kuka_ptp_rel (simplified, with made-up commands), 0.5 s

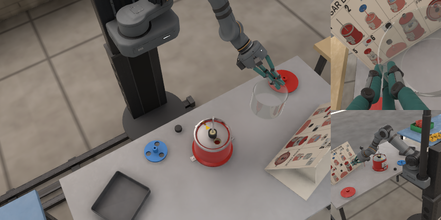R joints -98 80 46 104 -12 -25 -162, 603 378 211, 69 35 -63, 45 -89 0, 11. Torso joints 812. Base. Camera 1151 -306 1305, -52 18 -83, 47 87 -11

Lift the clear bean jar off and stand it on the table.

PTP_REL {A1 0.56, A2 -7.54, A3 16.20, A4 -12.06, A5 6.14, A6 -5.06, A7 -2.92}
GRIP(0.0)
SET_torso({t1 -5.9})
